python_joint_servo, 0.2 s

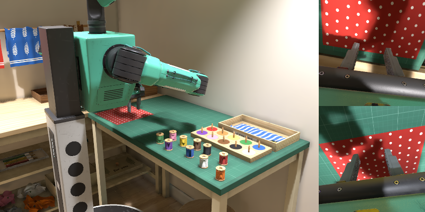R joints 70 -8 -96 107 -113 86 16, 298 197 859, -1 13 -99, -99 -15 -1, 50. L joints 97 106 -123 142 -107 69 -44, 274 400 862, 3 -15 -99, -99 -15 0, 50. Torso joints 631. Base. Camera -410 -1254 1395, 49 81 -31, 85 -52 -2
right.servo_j([1.214, -0.139, -1.668, 1.862, -1.970, 1.508, 0.286])
right.gripper.move(0.050)
left.servo_j([1.696, 1.851, -2.150, 2.474, -1.860, 1.208, -0.770])
left.gripper.move(0.050)
torso.move(0.631)
base.move(0.000, 0.000, 0.000)

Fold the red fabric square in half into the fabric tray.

right.servo_j([1.206, -0.138, -1.678, 1.854, -1.978, 1.499, 0.281])
right.gripper.move(0.040)
left.servo_j([1.682, 1.845, -2.167, 2.465, -1.879, 1.183, -0.769])
left.gripper.move(0.040)
